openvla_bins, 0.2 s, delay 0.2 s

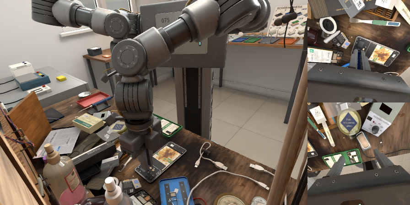R -81 5 724, 11 88 47, -68 -27 68, 88. L -19 168 508, 11 88 46, 62 -42 66, 8. Base. Camera 425, -11 -88 -47

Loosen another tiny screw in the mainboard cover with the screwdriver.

128 128 128 128 128 128 204 128 128 128 119 48 87 0 128 128 128
